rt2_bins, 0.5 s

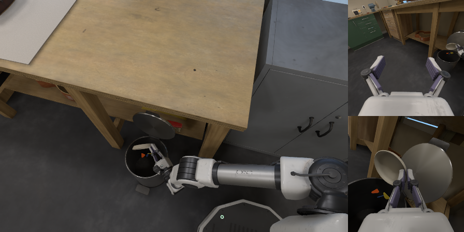R 615 -353 500, 74 -67 5, -60 -63 49, 5. L 578 323 849, 79 -59 -17, -61 -76 -22, 96. Camera 421 -56 1528, 12 -43 -89, -96 -27 0

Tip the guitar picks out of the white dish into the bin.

0 127 130 129 120 125 129 254 128 128 128 128 128 128 0
